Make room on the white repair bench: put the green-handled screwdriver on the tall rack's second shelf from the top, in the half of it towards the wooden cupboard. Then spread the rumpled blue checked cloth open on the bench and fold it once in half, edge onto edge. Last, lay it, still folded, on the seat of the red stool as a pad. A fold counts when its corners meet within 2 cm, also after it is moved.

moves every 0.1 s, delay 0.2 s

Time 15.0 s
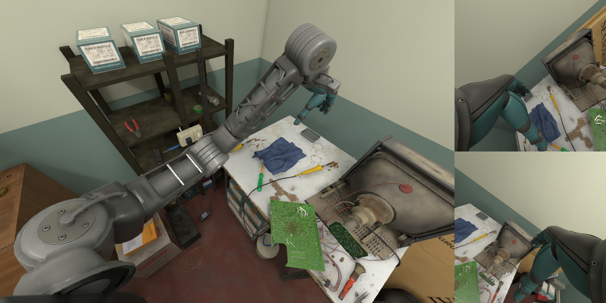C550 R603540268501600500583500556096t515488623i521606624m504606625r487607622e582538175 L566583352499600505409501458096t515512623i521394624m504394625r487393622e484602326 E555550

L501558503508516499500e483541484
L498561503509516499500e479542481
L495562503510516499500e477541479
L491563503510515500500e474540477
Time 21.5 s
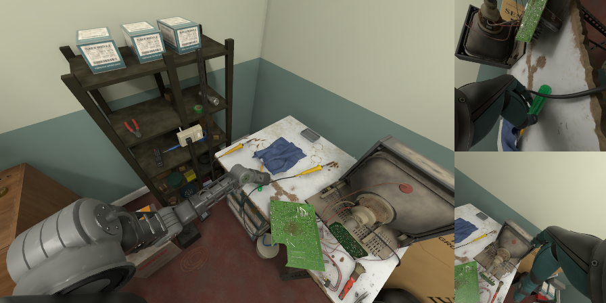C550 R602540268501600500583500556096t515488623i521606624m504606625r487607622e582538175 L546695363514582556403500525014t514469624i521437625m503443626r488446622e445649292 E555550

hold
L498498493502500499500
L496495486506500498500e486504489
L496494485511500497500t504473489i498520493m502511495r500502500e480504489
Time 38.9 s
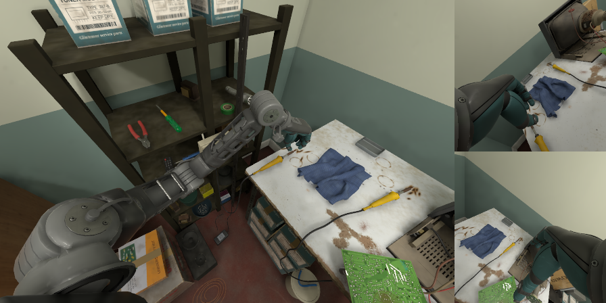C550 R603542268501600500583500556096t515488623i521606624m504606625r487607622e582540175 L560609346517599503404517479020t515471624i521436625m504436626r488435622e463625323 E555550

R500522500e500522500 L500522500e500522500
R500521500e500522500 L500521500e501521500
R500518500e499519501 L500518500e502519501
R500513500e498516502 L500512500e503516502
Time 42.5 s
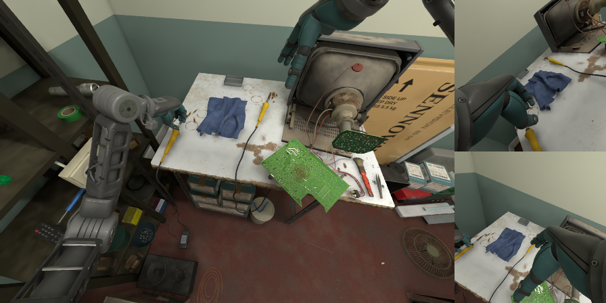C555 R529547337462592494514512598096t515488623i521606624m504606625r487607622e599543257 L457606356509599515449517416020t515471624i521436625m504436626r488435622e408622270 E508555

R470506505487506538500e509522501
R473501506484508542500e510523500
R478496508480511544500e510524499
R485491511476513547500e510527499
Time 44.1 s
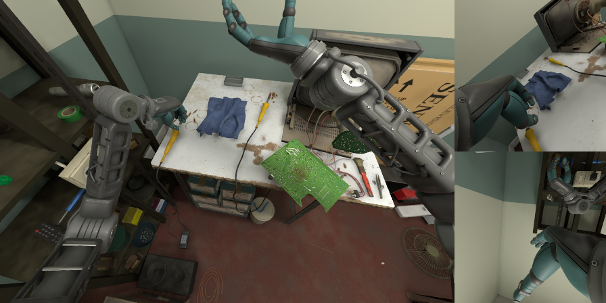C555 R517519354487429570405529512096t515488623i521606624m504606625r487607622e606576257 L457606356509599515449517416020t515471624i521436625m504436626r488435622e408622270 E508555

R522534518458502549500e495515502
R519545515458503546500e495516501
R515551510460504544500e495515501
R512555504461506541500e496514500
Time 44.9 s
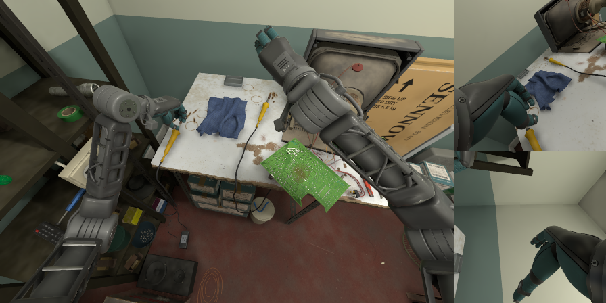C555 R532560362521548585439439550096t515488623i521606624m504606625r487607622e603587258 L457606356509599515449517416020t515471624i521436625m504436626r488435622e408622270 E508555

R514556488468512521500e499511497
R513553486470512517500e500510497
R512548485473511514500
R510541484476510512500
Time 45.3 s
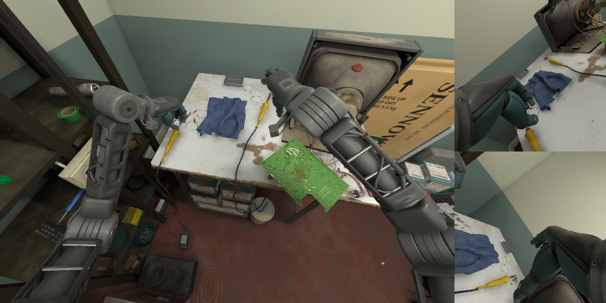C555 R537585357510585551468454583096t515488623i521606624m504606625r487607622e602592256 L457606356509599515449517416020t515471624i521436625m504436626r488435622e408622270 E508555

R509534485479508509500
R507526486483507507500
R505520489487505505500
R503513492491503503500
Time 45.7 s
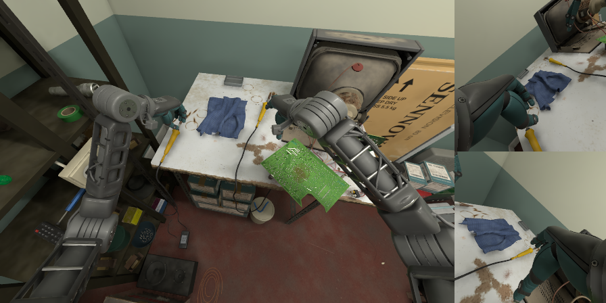C555 R540600349501597523485478596096t515488623i521606624m504606625r487607622e602596255 L457606356509599515449517416020t515471624i521436625m504436626r488435622e408622270 E508555

R502508495494502502500
hold
hold
hold
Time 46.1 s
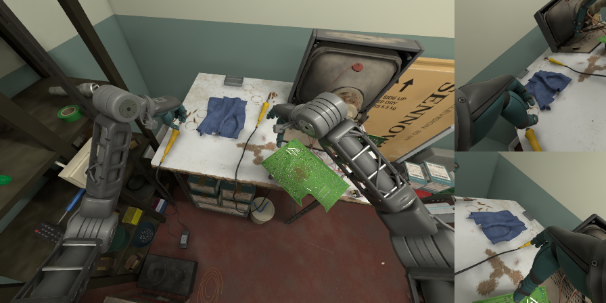C555 R541604346498599514489486598096t515488623i521606624m504606625r487607622e602597255 L457606356509599515449517416020t515471624i521436625m504436626r488435622e408622270 E508555

Rt500511501i500489501m500488500r500488500 L517509512500498500500t500495500i500505500m500506500r500506500
L535517523499496500500
Rt500513501i500487501m500488500r500489500 L546521529499496501500t500495500i500505500m500506499r500506500
Rt500512500i500489500m500488500r500489500 L545521529499495501500t500496500i500505500m500506499r500506500
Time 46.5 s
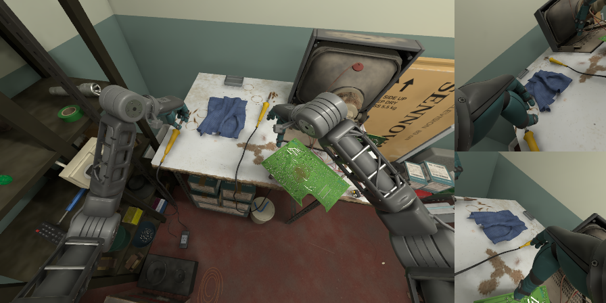C555 R541604346498599514489486598085t515496624i521596626m504597625r488597622e602596255 L463610360508599514452516414013t515468624i521439625m504440626r488440622e413622273 E508555

Rt500512500i500489500m500488500r500488500 L544522529499495501500t500496500i500505500m500506500r500506500
R499500499500500499500t500512500i500490500m500488500r500488500 L543522528500495500500t500496500i500505500r500506500
Rt500511500i500489500m500488500r500488500 L542522528500496500500t500496500i500506500m500504500r500504499e523484514
Rt500510500i500488500m500488500r500488500 L538524526500496500500t500496500m500503500e512479515
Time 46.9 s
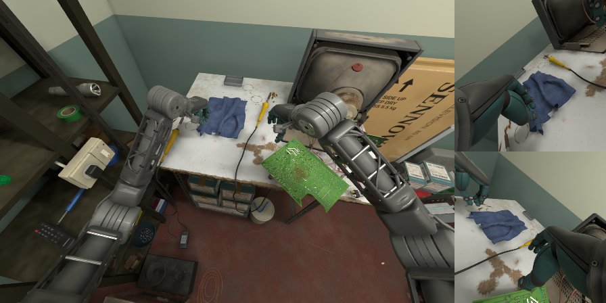C555 R541604346499599514489486598058t515510624i521583626m504583625r488584622e602596255 L481618372506599513457514411002t515463624i521445626m504447626r487447622e426618278 E508555

Rt500509500i500493500m500495500r500495500 L524523520t500495500e506485510
Rt500502500i500494500m500495500r500495500 L510523512t500495498i500504498m500502499e504496503
Rt500503500r500497500 L503523506t502481492i499512495m500506497e500501500
Rt500503499i500496499m500498499 L501523505t503477489i499515493m501507496e499502499
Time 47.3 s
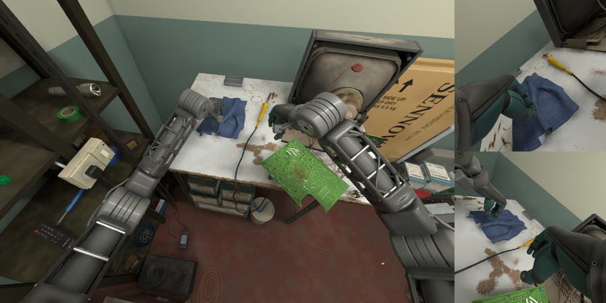C555 R541604346499599514489486598037t515521625i521573626m504573625r488574622e602596255 L492628380505599513460514409000t515459625i521448626m504450625r487449621e430612282 E508555

Rt501517496i500490497m500495498 L501523506t502486494i499510496m500504498e501503499
Rt500505499i500497499m500498499 L500521504t502486495i498511496m500504499r500504500
Rt501512498i500494499m500496500 L497514487t504472485i496520491m500509496
Rt499492502i500506501m500502501 L492506469t507461475i496528485m501512493
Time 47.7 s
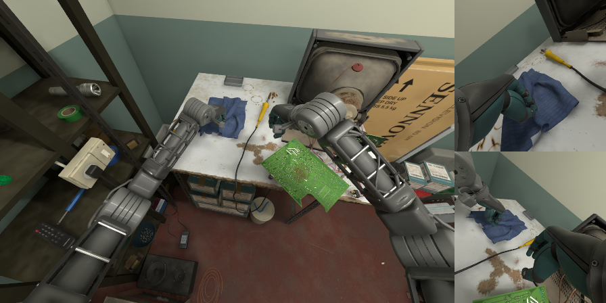C555 R541604346499599514489486598020t516531622i521564624m504568624r488571622e602596255 L493637382506599513460514409000t515456623i522449626m504452624r487449621e430614281 E508555

Ri500505501m500502501 L489501459500501500500t507462475m502511493
L488500458
L489500459499501500500m501511493
L490500459499502500500
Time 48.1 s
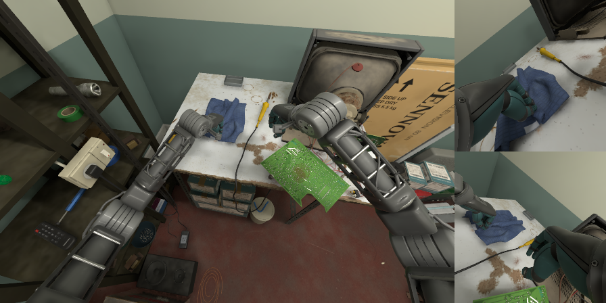C555 R541604346499599514489486598030t515524624i521569625m504570625r488571622e602596255 L489639368506599513459515410000t514452622i522450626m505453624r487453621e421623274 E508555

L490501458
L489501458t507465477i496527485
L489501459499501500500m502511494
L490500459i496527485
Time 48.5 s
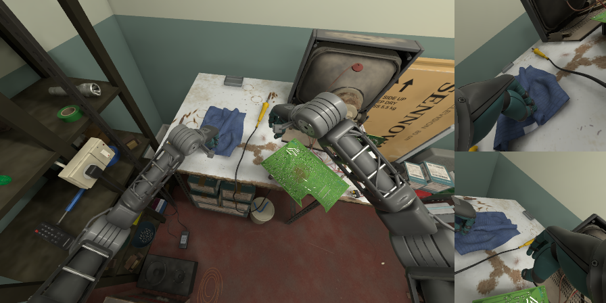C555 R541604346499599514489486598032t515523624i521570625m504570625r488571622e602596255 L484639351506599513458514410000t514452622i522450626m503453624r487453621e411629265 E508555

L490500459500502500500
L490497462
L494481479t505478487i498516492m501504496r499494501e489495499
R498501502 L498463500499500501500t502504500i500495500m500490501r499485501
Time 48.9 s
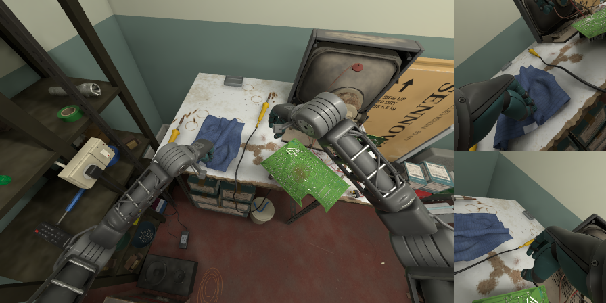C555 R541604346499599514489486598032t515523624i521570625m504570625r488571622e602596255 L480638334507599513456515411000t514451622i522450626m503453624r487453621e402632255 E508555

R493504510499500500500 L496459523498499501500t501524503i501485500m499478503r499480501
R486508518498499500500 L492468536497497501500t501525503i501483499m500483501r501487500
R480512523497499500500 L486482543497496501500m501486500r501490499
R476515525496499499500 L483491546497495501500m501494499r501494499
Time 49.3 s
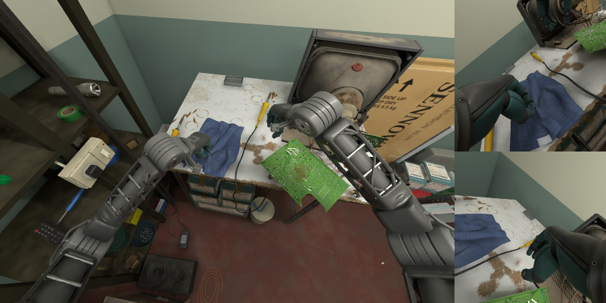C555 R538605350499599512488488599032t515523624i521570625m504570625r488571622e598596257 L478624340505599511458512410016t515468624i522437626m503436626r487435622e404626264 E508555

R476515527496499499500 L482496548496495501500r500496500
R476515528497499499500 L482496549496495502500
R477515527497499499500 L483495550497495502500
R476515526497499500500 L483496549497495502500
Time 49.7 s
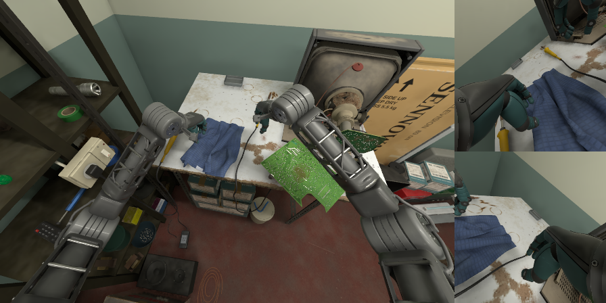C555 R529611360500600506487494599032t515523624i521570625m504570625r488571622e586594265 L471622359503600505464506407032t515477624i521430625m504430625r487429622e409618274 E508555

R476515526496499500500 L483496548497495501500
R477514526497499500500 L483496545497495501500
R485509517 L489497530
R495504506500500500500 L496499511500498501500
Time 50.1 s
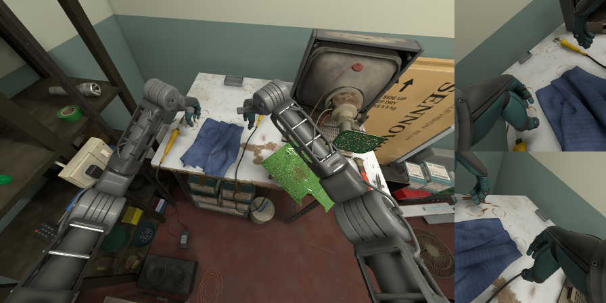C555 R518618372500600500485500599032t515523624i521570625m504570625r488571622e570590271 L463620380500600499471500404032t515477624i521430625m504430625r487429622e416607283 E508555

hold
hold
hold
hold
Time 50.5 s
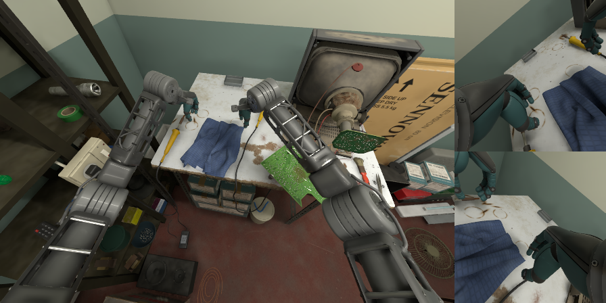C555 R518619373500600500485500599032t515523624i521570625m504570625r488571622e567589272 L463620381500600500472500404032t515477624i521430625m504430625r487429622e418605285 E508555

R500499501 L500500502
L500500502
hold
hold
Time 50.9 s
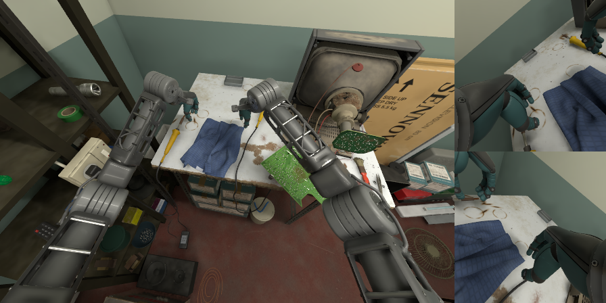C555 R518618373500600501485499599032t515523624i521570625m504570625r488571622e567589272 L463620382500600500472500404032t515477624i521430625m504430625r487429622e418605285 E508555

hold
hold
R500511504500508499500t500496500i500505500m500504500r500504500
R499522509500515499500
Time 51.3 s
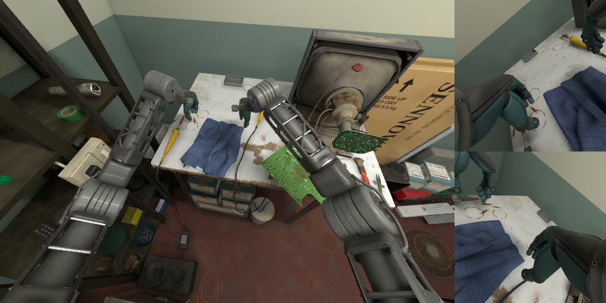C555 R518618373500600501485499599032t515523624i521570625m504570625r488571622e567589272 L463620382500600500472500404032t515477624i521430625m504430625r487429622e418605285 E508555

R498528511500519500500 L500500500
R498527510500519500500e478497502
R498525508500515500500e481494502
R497521506500510500500e484493502
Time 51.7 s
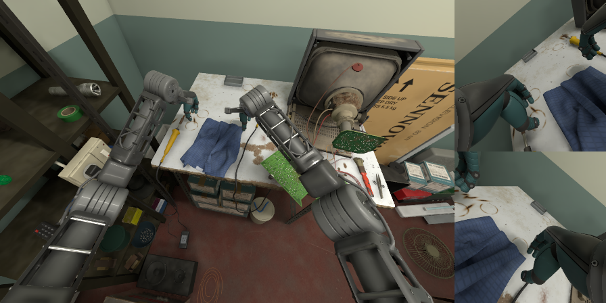C555 R518628377500600500509500600040t514520624i521575625m504574625r488575622e560590273 L463620382500600500472500404032t515477624i521430625m504430625r487429622e418605285 E508555

R496517504500505500500e488497500
R494513502e490498500
R494510501e492499500
R495509501e494499499
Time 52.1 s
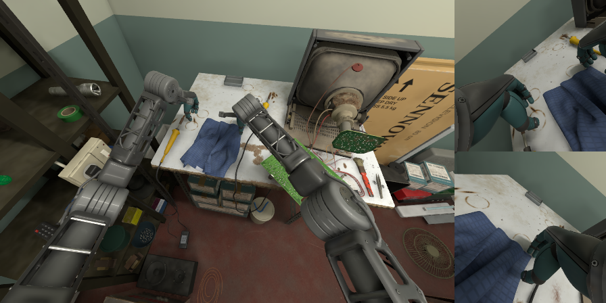C555 R516636379500600500518500598040t514519624i521575625m504574625r488575622e554588273 L463620382500600500472500404032t515477624i521430625m504430625r487429622e418605285 E508555

hold
R499502500
Rt501500500
hold
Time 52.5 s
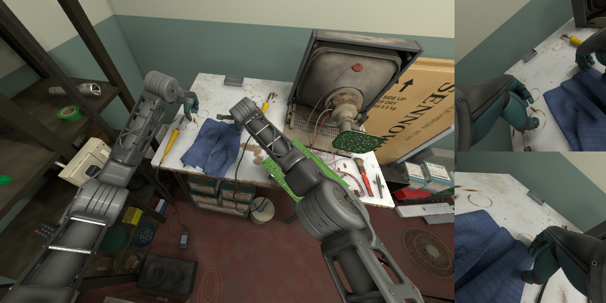C555 R515638379500600500518500598040t515519624i521574626m504574625r488575622e552587273 L463620382500600500472500404032t515477624i521430625m504430625r487429622e418605285 E508555

Rm500501500
hold
Ri500500501m500501501
Rm500501501
R500502499t500505500i500496500m500496500r500495500
R500503499i500494500m500495500
Ri500494500m500495500r500495500
Rt500504500i500495500m500495500r500495500
Ri500494500m500495500r500495500
Rt500504500i500494500m500495500r500494500
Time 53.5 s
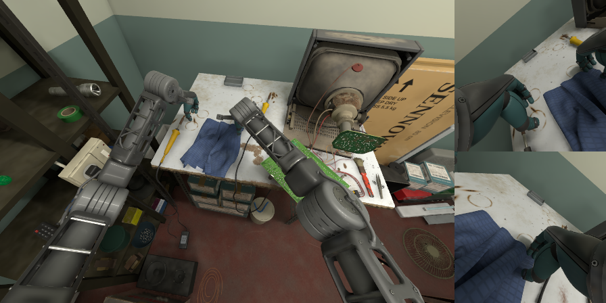C555 R515638379500600501518499598029t515524624i521569626m504568625r488569622e552587273 L463620382500600500472500404032t515477624i521430625m504430625r487429622e418605284 E508555

Rt500504500i500494500m500495500r500494500
Rt500504500i500494500m500495500r500494500
Rt500504500i500494500m500495500r500494500
Rt500504500i500494500m500495500r500494500
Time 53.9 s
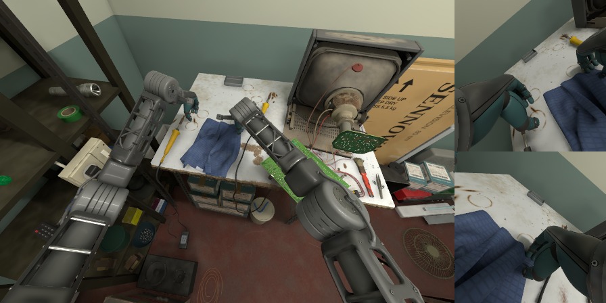C555 R515638379500600501518499598019t515528624i521562626m504562625r488562622e552587273 L463620382500600500472500404032t515477624i521430625m504430625r487429622e418605284 E508555

Rt500505500i500494500m500495500r500494500
Rt500505500i500494500m500495500r500494500
Rt500505500i500494500m500495500r500494500
Rt500505500i500493499m500495500r500494500
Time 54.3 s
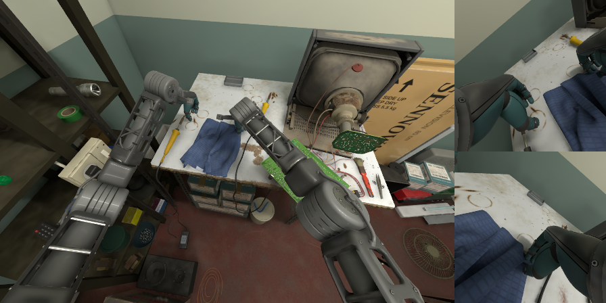C555 R515638379500600500518499598007t515533624i521555626m504556625r488554622e552587273 L463620382500600500472500404032t515477624i521430625m504430625r487429622e418605284 E508555

Rt500506500i500493498m500495500r500494499
Rt500506500m500495500
Rt500504499i500498499
Rt502520493i499488495m500495497
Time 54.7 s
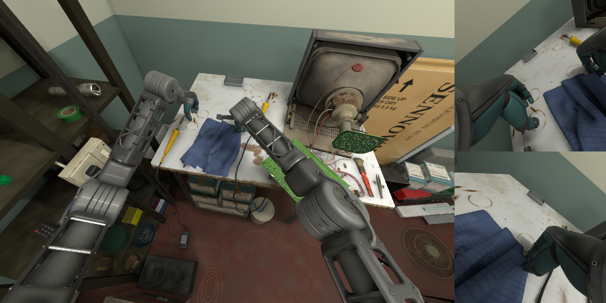C555 R515638379500600500518500598000t515536625i521550626m504550626r487547621e552587273 L463620382500600500472500404032t515477624i521430625m504430625r487429622e418605285 E508555

Rt504536482i497478489m501490494
Rt507546472i496471484m501487492
R502501499e504497501
R509490496e519493502
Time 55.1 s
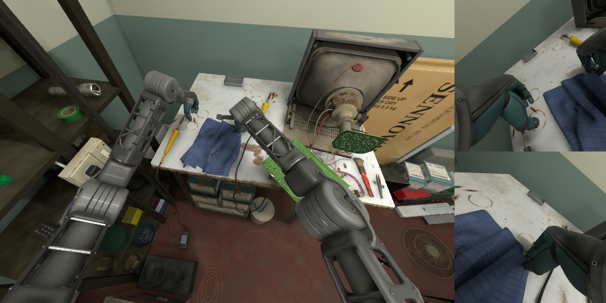C555 R515638379500600500518500598000t515539624i522549625m505549625r487547621e552587273 L463620382500600500472500404032t515477624i521430625m504430625r487429622e418605285 E508555

R517478492
R523470491
R524470491m500487492
R528473491t507544473
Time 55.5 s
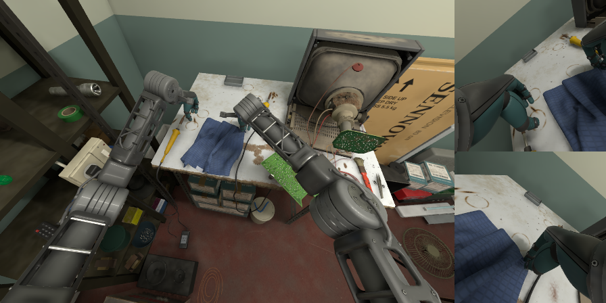C555 R520631376501600500518500598000t515539624i522549625m505549625r487547621e563585273 L463620382500600500472500404032t515477624i521430625m504430625r487429622e418605285 E508555

R533478491
R538484491
R541488492500501500500m501486492
R541490492
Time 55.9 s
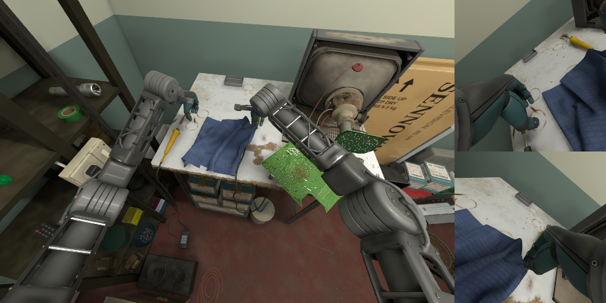C555 R533621373501600500518500598000t514540624i522550625m504549625r487547621e577584271 L463620382500600500472500404032t515477624i521430625m504430625r487429622e418605285 E508555

R541491493e531495490
R541490493
R542489493
R541490492499501500500
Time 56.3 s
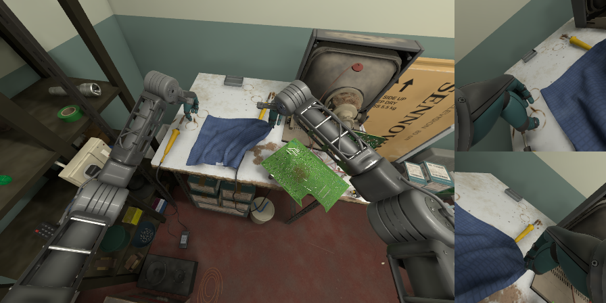C555 R550617369501600501519499598000t514540624i522550625m504548625r487547621e590583266 L463620382500600500472500404032t515477624i521430625m504430625r487429622e418605285 E508555

R538491492
R525494495
hold
hold
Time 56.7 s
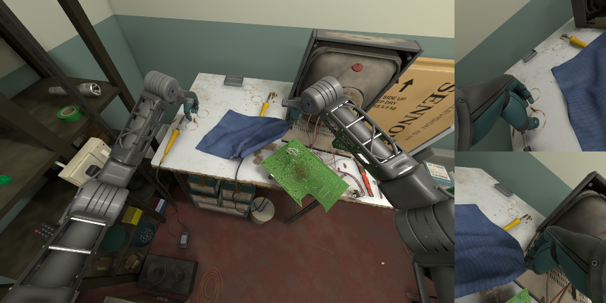C555 R565613366501600500520500598000t514540624i522550625m504548625r487547621e599582261 L463620382500600500472500404032t515477624i521430625m504430625r487429622e418605285 E508555

hold
hold
hold
R501501500
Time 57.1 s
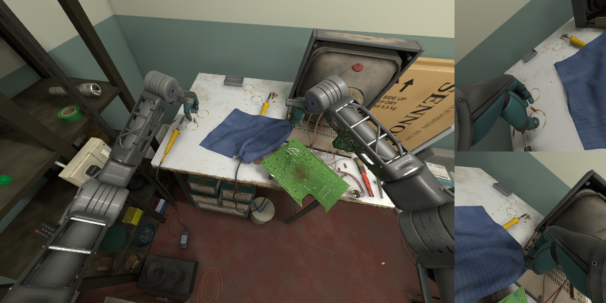C555 R565613366501600500520500598000t514540624i522550625m504548625r487547621e599582261 L463620382500600500472500404032t515477624i521430625m504430625r487429622e418605285 E508555

hold
hold
hold
hold
